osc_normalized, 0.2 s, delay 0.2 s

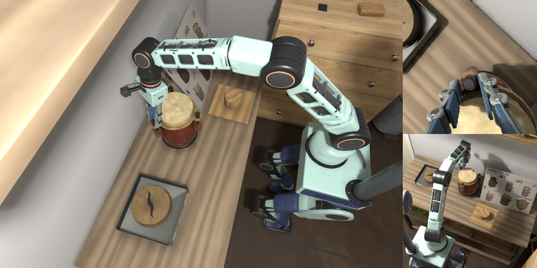R 655 82 211, 7 15 -99, 84 -54 -2, 28. Base. Camera 344 481 950, 15 -46 -88, -96 -28 -2

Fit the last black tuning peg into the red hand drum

[0.000, 0.000, 0.018, 0.000, 0.000, 0.000, 0.49, 0.000, 0.000, 0.000]
